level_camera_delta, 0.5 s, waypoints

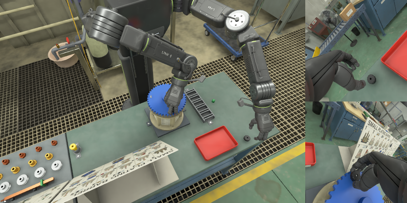R 61 643 399, 0 100 0, -45 0 -89, 17, tips 0 23 103, 21 48 104, 3 58 106, -8 34 48, -18 34 43. L 404 744 329, 0 100 0, -24 0 97, 37, tips 13 -14 104, 20 -64 105, 5 -64 105, -9 -34 56, -18 -33 50. Base. Camera 824, -5 82 57, 100 6 0

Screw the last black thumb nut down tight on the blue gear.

R495498502500455500519t509493501i499517501m501506499r500499503l500500502 L498498501500500499499t499500500i501500500m500500500r500500500l500500500 B500500499
